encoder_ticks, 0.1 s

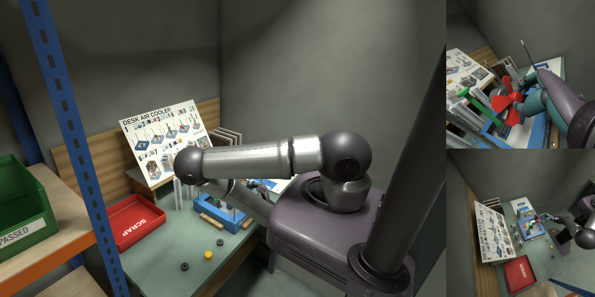R joints -27 101 -20 122 56 -83 117, 402 -158 140, 94 -5 -35, 1 -99 17, 20, tips 14 27 124, 23 62 125, 6 62 125, -10 43 56, -22 42 51. Torso joints 922. Base. Camera -20 521 735, 55 -70 -46, -78 -62 1
1740,3203,1824,3433,2682,1102,3380,20,14,27,124,23,62,125,6,62,125,-10,43,56,-22,42,51,922,0,0,2048

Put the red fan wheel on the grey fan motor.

1741,3190,1817,3431,2670,1119,3370,5,17,47,118,22,51,122,6,54,122,-10,43,56,-21,42,51,922,0,0,2048
